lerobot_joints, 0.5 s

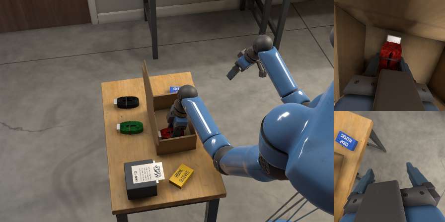R joints 8 20 102 4 -98 -7, 618 -280 134, 42 0 -91, 0 -100 0, 94. L joints -18 30 69 -15 -96 76, 615 103 25, 13 23 -97, 87 -50 0, 51. Torso joints 660. Base. Camera -180 803 1351, 51 -43 -75, -66 -75 -1
{"right_j1.pos": 8.3, "right_j2.pos": 20.4, "right_j3.pos": 102.1, "right_j4.pos": 3.6, "right_j5.pos": -97.9, "right_j6.pos": -7.1, "right_grip.pos": 100, "left_j1.pos": -17.8, "left_j2.pos": 29.9, "left_j3.pos": 69.0, "left_j4.pos": -14.7, "left_j5.pos": -95.6, "left_j6.pos": 76.0, "left_grip.pos": 54, "t1.pos": 660.5, "forward.pos": 0.0, "left.pos": 0.0, "turn_left.pos": 0.0}

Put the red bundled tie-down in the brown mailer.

{"right_j1.pos": 8.3, "right_j2.pos": 20.4, "right_j3.pos": 102.1, "right_j4.pos": 3.6, "right_j5.pos": -97.8, "right_j6.pos": -7.1, "right_grip.pos": 100, "left_j1.pos": -17.8, "left_j2.pos": 29.7, "left_j3.pos": 68.7, "left_j4.pos": -14.7, "left_j5.pos": -95.0, "left_j6.pos": 75.7, "left_grip.pos": 44, "t1.pos": 660.5, "forward.pos": 0.0, "left.pos": 0.1, "turn_left.pos": 0.0}
